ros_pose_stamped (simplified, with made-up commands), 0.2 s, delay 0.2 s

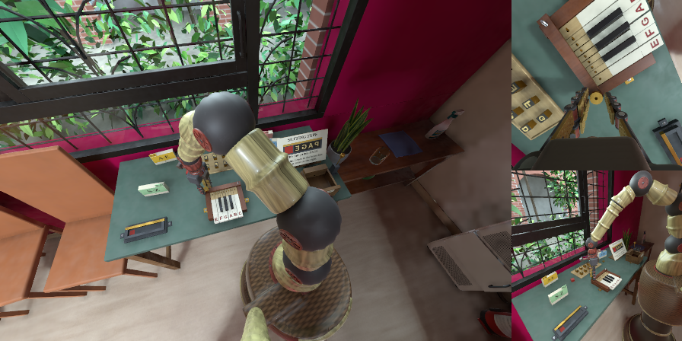R 536 174 76, 0 0 -100, -71 71 0, 34. Base. Camera 39 160 905, 47 -26 -84, -48 -88 0
pose: {position: {x: 0.5361, y: 0.1743, z: 0.0763}, orientation: {x: -0.384, y: 0.923, z: -0.001, w: 0.002}}
gripper: {position: 0.0336}
base: {forward: 0.0000, left: 0.0000, turn_left: 0.000}

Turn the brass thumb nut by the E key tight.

pose: {position: {x: 0.5365, y: 0.1737, z: 0.0766}, orientation: {x: -0.750, y: 0.662, z: -0.001, w: 0.001}}
base: {forward: -0.0001, left: -0.0001, turn_left: 0.000}
